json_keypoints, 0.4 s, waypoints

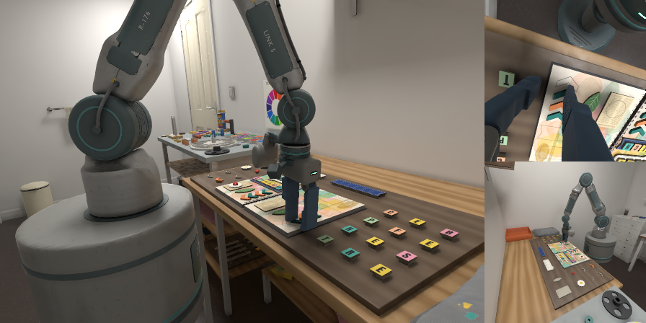R 395 -45 42, -3 9 -100, -30 95 10, 43. Camera 186 -606 319, 17 96 -23, 98 -19 -7
{"arm": {"points": [397.9, -55.9, 161.6, 404.3, -74.5, 39.1, 385.5, -15.1, 45.1]}}

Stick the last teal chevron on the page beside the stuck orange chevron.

{"arm": {"points": [398.2, -55.0, 149.7, 404.3, -74.5, 27.3, 385.5, -15.1, 32.9]}}
